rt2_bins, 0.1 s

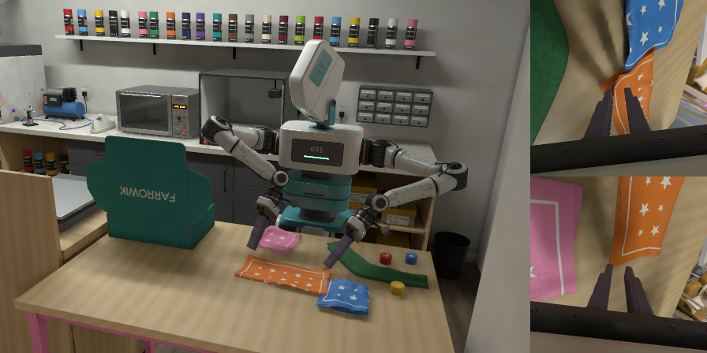R 469 -157 39, 57 -21 -79, 80 -9 60, 22. L 510 118 42, 49 -50 -72, 79 -9 60, 22. Base. Camera 1768 224 747, -92 -24 -32, -27 96 4

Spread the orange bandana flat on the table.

0 127 129 133 129 134 128 203 126 131 133 129 134 128 203 128 128 128
